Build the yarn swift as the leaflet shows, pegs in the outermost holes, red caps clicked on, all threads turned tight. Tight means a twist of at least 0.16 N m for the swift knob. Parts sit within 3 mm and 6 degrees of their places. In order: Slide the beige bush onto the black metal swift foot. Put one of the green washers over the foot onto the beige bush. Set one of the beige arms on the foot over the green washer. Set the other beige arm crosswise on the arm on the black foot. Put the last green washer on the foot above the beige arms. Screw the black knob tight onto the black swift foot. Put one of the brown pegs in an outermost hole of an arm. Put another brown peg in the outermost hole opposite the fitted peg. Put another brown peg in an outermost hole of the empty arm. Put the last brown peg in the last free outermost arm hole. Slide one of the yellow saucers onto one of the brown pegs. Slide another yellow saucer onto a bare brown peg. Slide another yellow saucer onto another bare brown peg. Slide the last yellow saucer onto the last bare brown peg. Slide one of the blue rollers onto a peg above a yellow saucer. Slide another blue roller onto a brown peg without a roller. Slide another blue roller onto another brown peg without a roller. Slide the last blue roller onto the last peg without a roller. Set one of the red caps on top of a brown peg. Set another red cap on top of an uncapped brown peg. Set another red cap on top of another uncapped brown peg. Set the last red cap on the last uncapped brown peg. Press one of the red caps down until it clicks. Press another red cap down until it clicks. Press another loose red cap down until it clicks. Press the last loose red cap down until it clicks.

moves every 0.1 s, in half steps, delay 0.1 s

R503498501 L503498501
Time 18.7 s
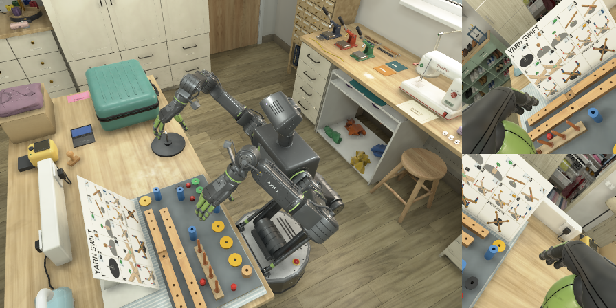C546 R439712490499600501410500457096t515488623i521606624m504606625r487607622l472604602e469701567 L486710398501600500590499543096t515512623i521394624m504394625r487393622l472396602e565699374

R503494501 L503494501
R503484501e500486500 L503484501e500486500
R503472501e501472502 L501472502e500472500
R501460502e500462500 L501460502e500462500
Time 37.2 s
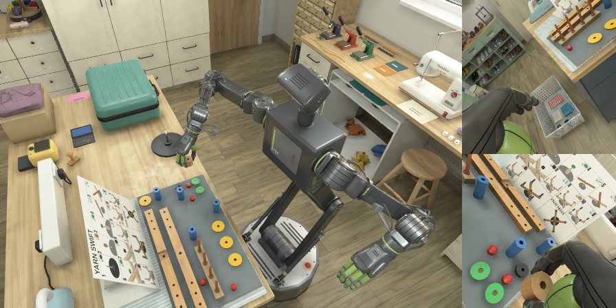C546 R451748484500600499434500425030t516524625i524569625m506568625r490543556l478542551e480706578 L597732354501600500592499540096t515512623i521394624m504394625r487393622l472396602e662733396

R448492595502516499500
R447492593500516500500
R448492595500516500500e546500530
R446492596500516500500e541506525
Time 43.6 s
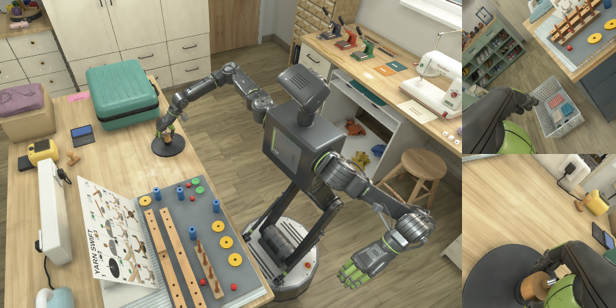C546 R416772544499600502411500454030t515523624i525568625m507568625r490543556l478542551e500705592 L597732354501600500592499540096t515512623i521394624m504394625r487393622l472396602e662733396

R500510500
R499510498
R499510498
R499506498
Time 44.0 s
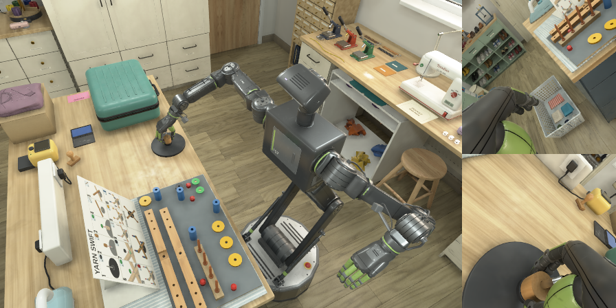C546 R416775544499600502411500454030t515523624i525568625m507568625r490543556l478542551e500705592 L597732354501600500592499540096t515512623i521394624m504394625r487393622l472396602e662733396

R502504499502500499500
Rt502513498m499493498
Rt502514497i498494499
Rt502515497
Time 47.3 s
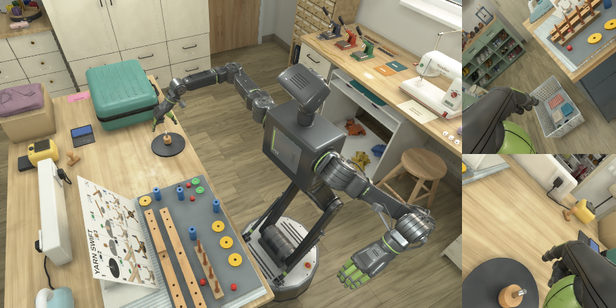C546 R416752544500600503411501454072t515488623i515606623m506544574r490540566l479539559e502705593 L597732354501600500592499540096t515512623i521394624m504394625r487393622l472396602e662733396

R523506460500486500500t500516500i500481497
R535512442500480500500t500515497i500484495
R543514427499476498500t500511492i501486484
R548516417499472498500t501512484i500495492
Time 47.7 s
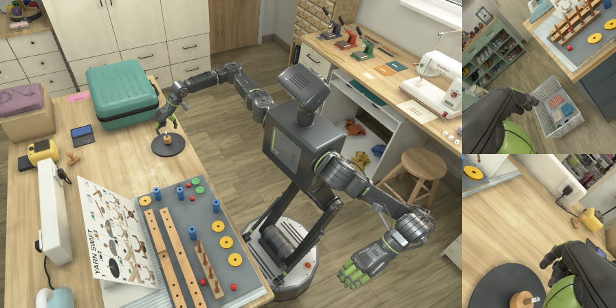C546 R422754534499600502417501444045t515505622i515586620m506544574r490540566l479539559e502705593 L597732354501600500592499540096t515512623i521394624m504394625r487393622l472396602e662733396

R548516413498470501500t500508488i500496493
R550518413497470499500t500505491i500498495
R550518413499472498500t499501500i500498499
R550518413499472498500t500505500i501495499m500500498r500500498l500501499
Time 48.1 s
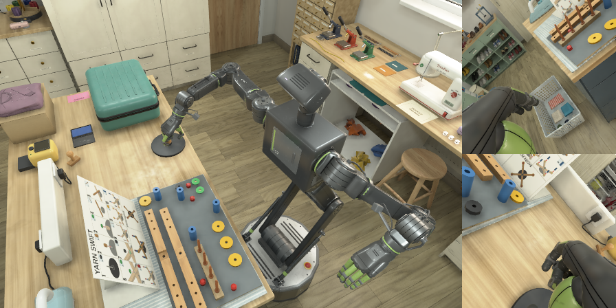C546 R433758516499600501432500427031t516515608i516579609m506544574r490540566l479539559e497705590 L597732354501600500592499540096t515512623i521394624m504394625r487393622l472396602e662733396

R549516414499470498500t500501499i500500499m500500501r499500500l500500501
R549516414499470498500t500500498m500500501l500500501
R550518413499472498500r500500501
R550518413497472499500
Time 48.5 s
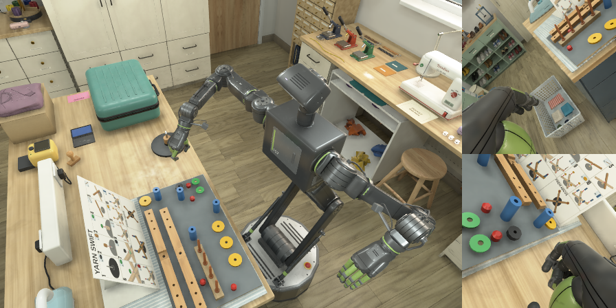C546 R443761499499600501447501415029t516517608i516578608m506544574r490540566l479539560e490706586 L597732354501600500592499540096t515512623i521394624m504394625r487393622l472396602e662733396

R549516414497470499500
R549516414500470500500e444508450 Le500502500
R550516416500472500500
R546518421499474498500
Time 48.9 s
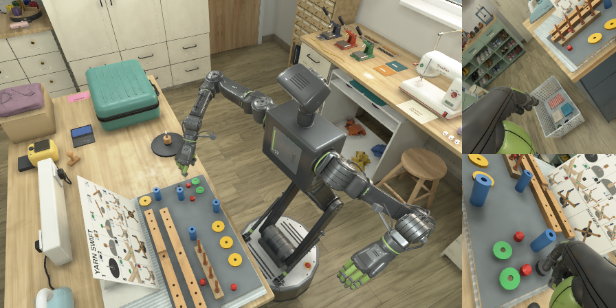C546 R455765478499600501470500405030t516516607i516579608m506544574r490540566l479539560e475709573 L597732354501600500592499540096t515512623i521394624m504394625r487393622l472396602e662733396

R541522433499476498500
R529522452497484499500
R519520470498490501500
R509514488
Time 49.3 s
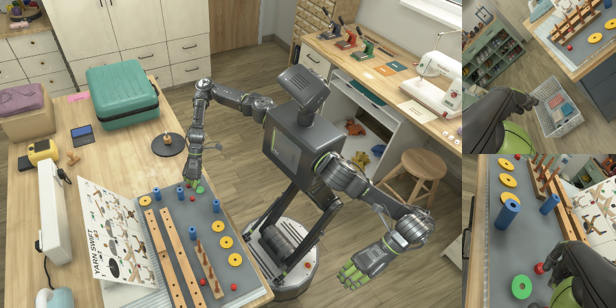C546 R463769465500600500484500401030t516516607i516579608m506544575r490540566l479539560e469711565 L597732354501600500592499540096t515512623i521394624m504394625r487393622l472396602e662733396

hold
R499498503499500498500
hold
R498498501
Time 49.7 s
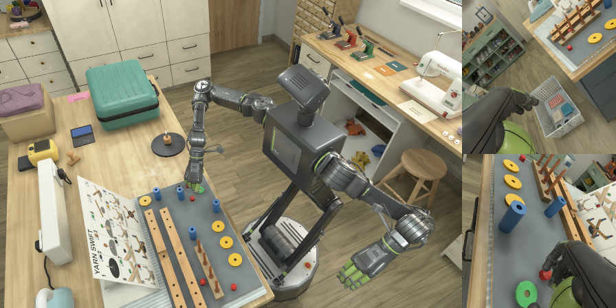C546 R464771464500600500486500401030t516516607i516579608m506544575r490540566l479539560e468712563 L597732354501600500592499540096t515512623i521394624m504394625r487393622l472396602e662733396

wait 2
R499500503
hold
R499500503
hold
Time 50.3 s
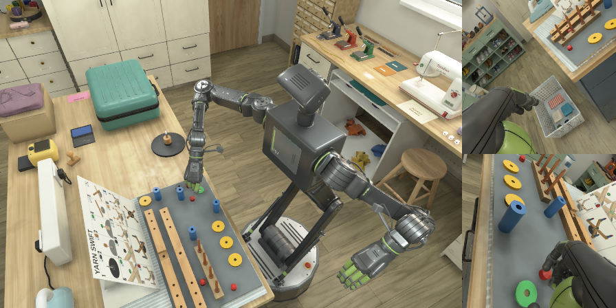C546 R464771464500600500486500401030t516516607i516579608m506544575r490540566l479539560e468712563 L597732354501600500592499540096t515512623i521394624m504394625r487393622l472396602e662733396

hold
R503516505
R505534509500498500500
R504536507
R499528503
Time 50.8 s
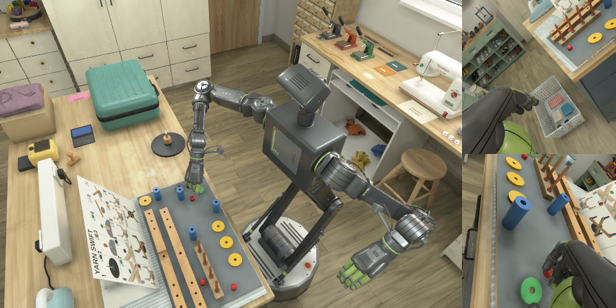C546 R465776465500600500487500401030t516516607i516579608m506544575r490540566l479539560e468714564 L597732354501600500592499540096t515512623i521394624m504394625r487393622l472396602e662733396

R500514500
R500504500
hold
hold
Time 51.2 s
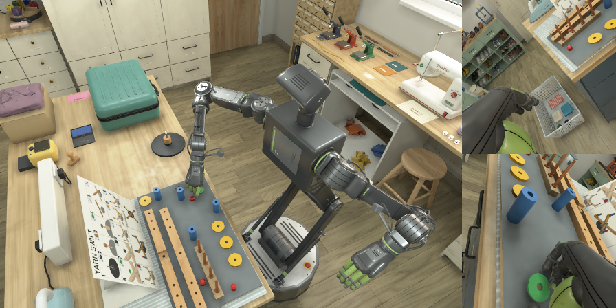C546 R465779465500600500487500401030t516516607i516579608m506544575r490540566l479539560e468715563 L597732354501600500592499540096t515512623i521394624m504394625r487393622l472396602e662733396

Rt501504499i501494499
R499500503t502511499i502488500
Rt502512499i502488500
Rt501509500i501490500
Rt499499500i500499499
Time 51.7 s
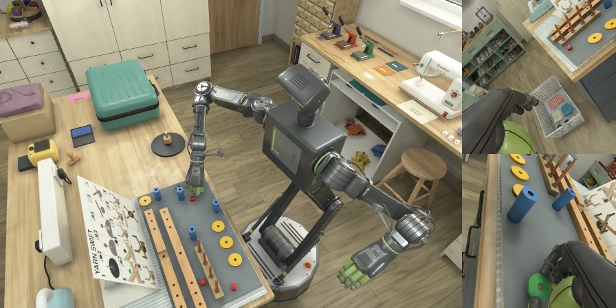C546 R465779465500600500487500401018t517524607i517570609m506544575r490540566l479539560e468715564 L597732354501600500592499540096t515512623i521394624m504394625r487393622l472396602e662733396

Rt499498499i501496498m500500498r500500498l500500498
Rt499499498i501496497m500500497r500500497l501500497
Rt500502499i500495499m500500497r500500497
Rt500504499i500496499m500500497r500500497l501501497
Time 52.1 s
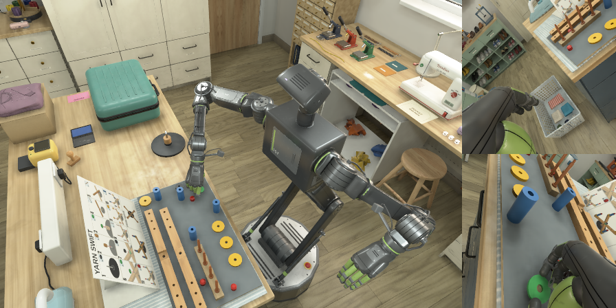C546 R465779465500600500487500401019t517521606i518568607m506544572r490540564l479539558e468715564 L597732354501600500592499540096t515512623i521394624m504394625r487393622l472396602e662733396

Rm500500497r500500497
Rm500500497r500500497l500500498
Ri501495498m500500497r500500497l500500498
hold
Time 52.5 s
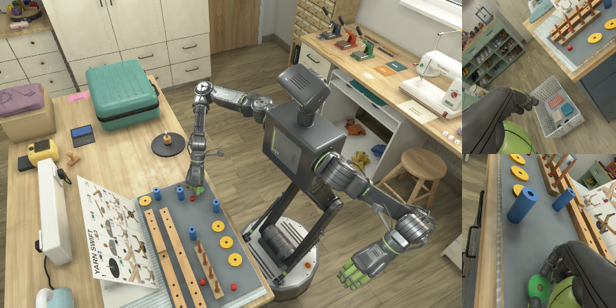C546 R465779465500600500487500401018t517523607i517568608m506544568r490540560l479540554e468715564 L597732354501600500592499540096t515512623i521394624m504394625r487393622l472396602e662733396

Rm500500497r500501498l500501498
R498498501
R498486501
R495470508500504500500m500501499r499501499l500501499
R483456526501510502500
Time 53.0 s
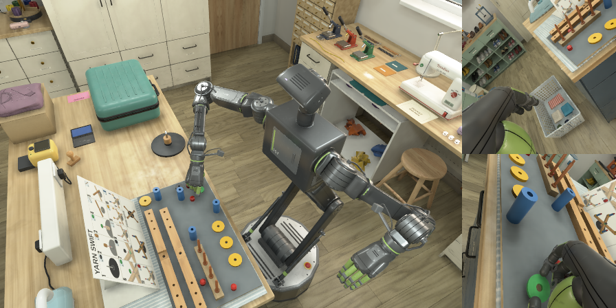C546 R464778465500600500487500401018t517523607i517568608m506544565r490541558l479541552e468714564 L597732354501600500592499540096t515512623i521394624m504394625r487393622l472396602e662733396

R469450549500516500500
R456456574500524500500
R448468588500530500500
R444474592500532500500
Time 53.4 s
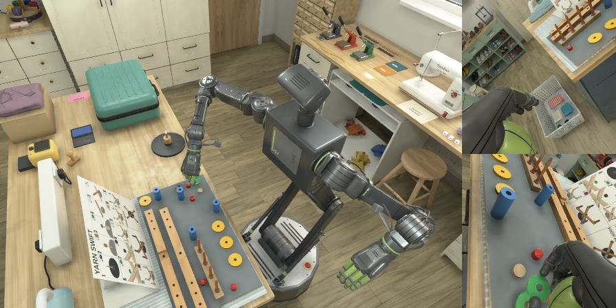C546 R458768475500600500475500403019t517523607i517568608m506545564r490542557l478541552e475710573 L597732354501600500592499540096t515512623i521394624m504394625r487393622l472396602e662733396

R441476592500532500500
R443476591502530499500
R443476591502530499500
R443476591501532502500
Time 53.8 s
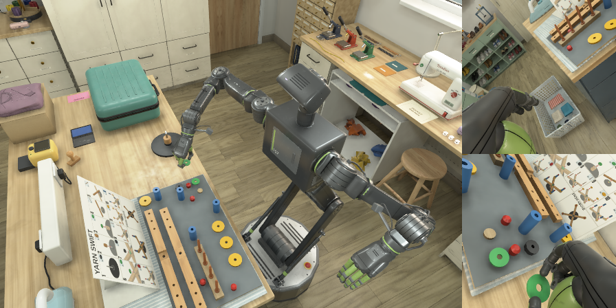C546 R446763495500600500453500412019t517523607i517568608m506545564r490542557l478541552e488707585 L597732354501600500592499540096t515512623i521394624m504394625r487393622l472396602e662733396

R444476592501532502500e544498527
R444476592502532499500e537502522
R444476590500532500500e528502516
R442474589501532502500e523500512
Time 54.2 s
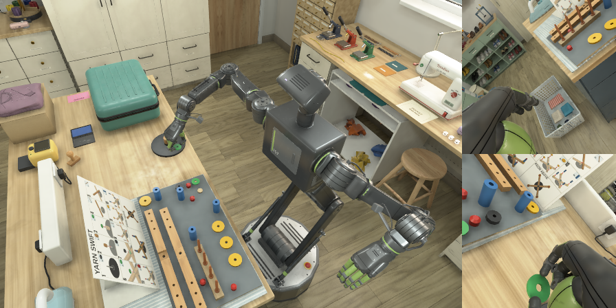C546 R432757518500600500430500428019t517523607i517568608m506545564r490542557l478541552e500705592 L597732354501600500592499540096t515512623i521394624m504394625r487393622l472396602e662733396

R443478588502530499500
R446480584500530500500
R452484578501528502500
R464498559503520501500
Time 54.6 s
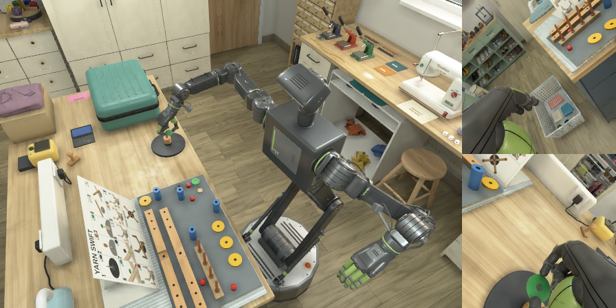C546 R420753537500600499416500446019t517523607i517568608m506545564r490542557l478541552e503705593 L597732354501600500592499540096t515512623i521394624m504394625r487393622l472396602e662733396

R477512535502512499500
R488512514500506500500
hold
hold
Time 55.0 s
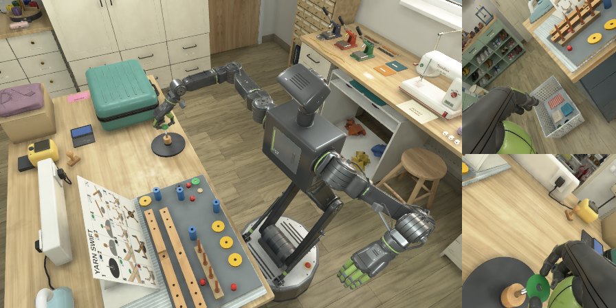C546 R415754544500600499412500453019t517523607i517568608m506545564r490542557l478541552e502705593 L597732354501600500592499540096t515512623i521394624m504394625r487393622l472396602e662733396

R501498497501500502500
hold
hold
hold
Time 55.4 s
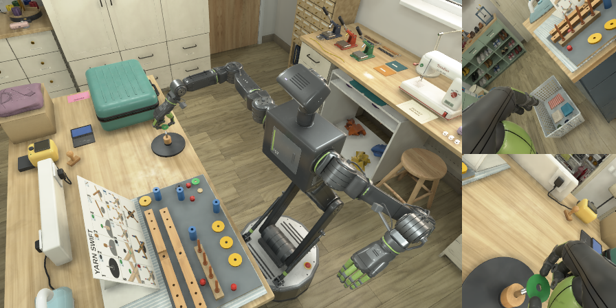C546 R415754544500600500412500453019t517523607i517568608m506545564r490542557l478541552e503705593 L597732354501600500592499540096t515512623i521394624m504394625r487393622l472396602e662733396

hold
hold
R500498496
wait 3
R497514499497500499500
R497526499493500497500
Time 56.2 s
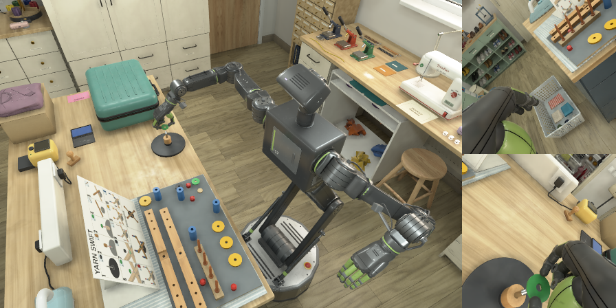C546 R415754544500600500412499453019t517523607i517568608m506545564r490542557l478541552e502705593 L597732354501600500592499540096t515512623i521394624m504394625r487393622l472396602e662733396

R497528499
R499522498497500499500
R499510498
hold
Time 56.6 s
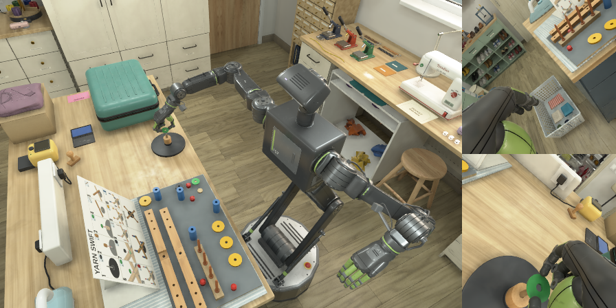C546 R415760544501600496412499453019t517523607i517568608m506545564r490542557l478541552e502705593 L597732354501600500592499540096t515512623i521394624m504394625r487393622l472396602e662733396

hold
hold
hold
R501508497
R501518497
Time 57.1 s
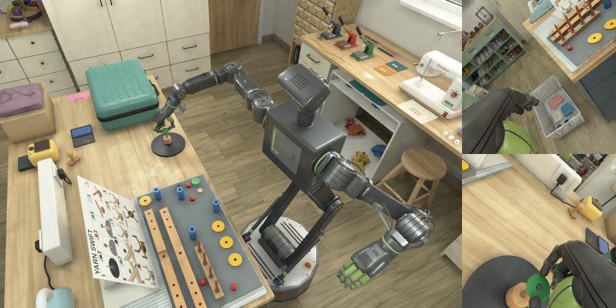C546 R415761544501600496412499453019t517523607i517568608m506545564r490542557l478541552e502705593 L597732354501600500592499540096t515512623i521394624m504394625r487393622l472396602e662733396

R499518498
R499514498
hold
hold
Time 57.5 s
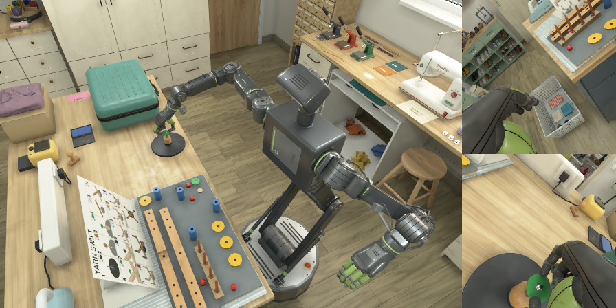C546 R415764544501600496412499453019t517523607i517568608m506545564r490542557l478541552e502705593 L597732354501600500592499540096t515512623i521394624m504394625r487393622l472396602e662733396

hold
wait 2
R500500500499500498500
R500502500
R499506498
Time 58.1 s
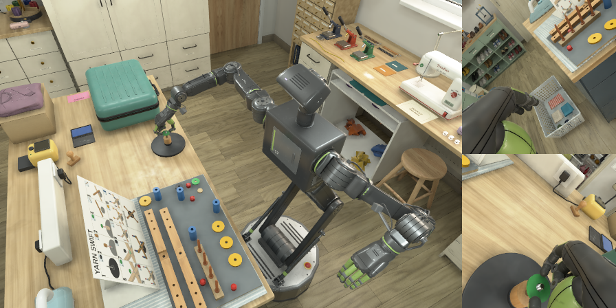C546 R415764544502600496412499453019t517523607i517568608m506545564r490542557l478541552e502705593 L597732354501600500592499540096t515512623i521394624m504394625r487393622l472396602e662733396

R499512498
R499516498
R499516498
R500518500
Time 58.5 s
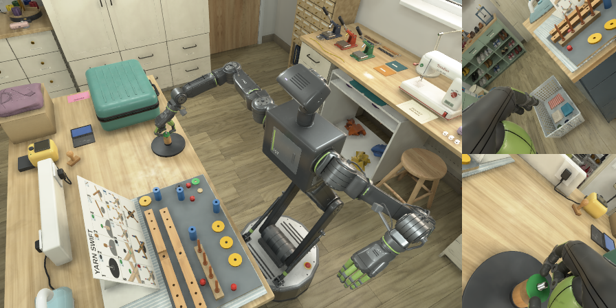C546 R415767543502600496412499453019t517523607i517568608m506545564r490542557l478541552e501705592 L597732354501600500592499540096t515512623i521394624m504394625r487393622l472396602e662733396

R500518500
R499516498
R499516498
R499510498
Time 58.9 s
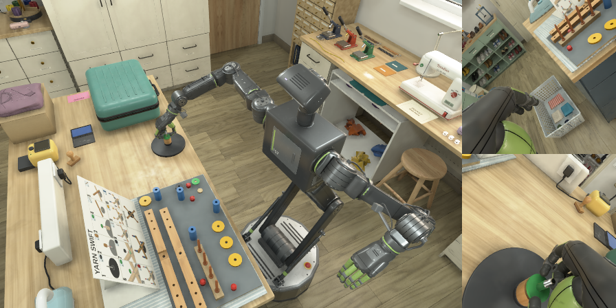C546 R415771544502600496412500453019t517523607i517568608m506545564r490542557l478541552e501705592 L597732354501600500592499540096t515512623i521394624m504394625r487393622l472396602e662733396

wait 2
Rt499501499i500497499
Rt501500500i500499500
R499498498t500498500i500502500
Rt500495500i500505500
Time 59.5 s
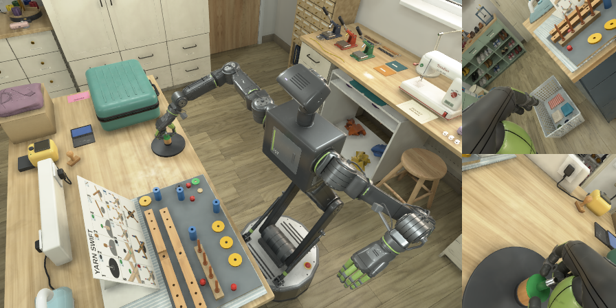C546 R415772544502600496412499453019t517523607i517568608m506545564r490542557l478541552e500705592 L597732354501600500592499540096t515512623i521394624m504394625r487393622l472396602e662733396

Rt498492501i499510500m500500502r500500502l500500502
Rt499494500m500499506l501498503
Rt499497500m500500506r500499506l500499503
Rm500499509l501498503
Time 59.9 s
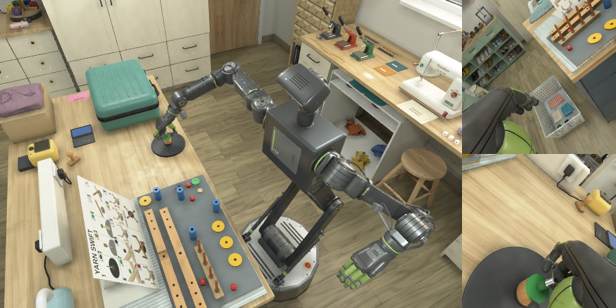C546 R415771544502600496412499453031t516515607i516578608m506544568r490542560l478540554e500705592 L597732354501600500592499540096t515512623i521394624m504394625r487393622l472396602e662733396

Rm500499508r500499505l501498503
Rm500500506r500500502l501499503
Rm500500502r500500502
Rm500500498
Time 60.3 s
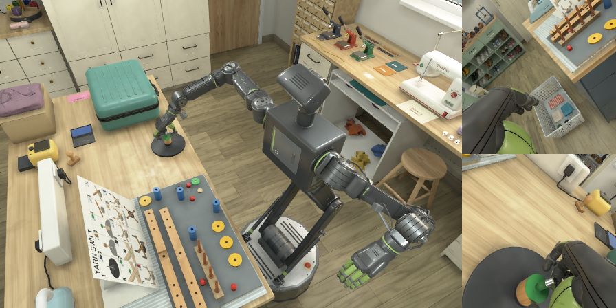C546 R415772543502600496412499453031t516515607i516578608m506543577r490540565l479538558e500705592 L597732354501600500592499540096t515512623i521394624m504394625r487393622l472396602e662733396

Rl500500501
Rm500500498l500500501
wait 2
R500480500
R500458500
R499438498e509506506
